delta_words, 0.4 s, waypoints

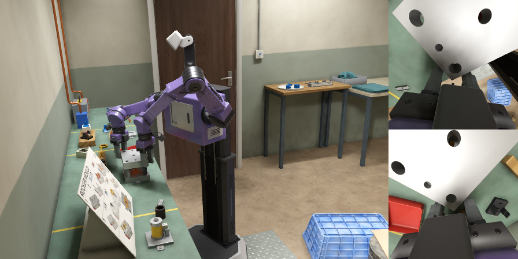R -409 661 1679, -1 100 1, -47 0 -88, 42. L -256 662 1557, 1 100 0, 46 0 89, 41. Base. Camera 755, -1 31 95, 100 4 0

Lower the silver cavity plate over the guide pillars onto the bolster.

R right 8 up 2 near 4 cw 1 tipright 1 close 3 L left 5 up 3 away 7 cw 1 tipleft 1 close 3 B500500500
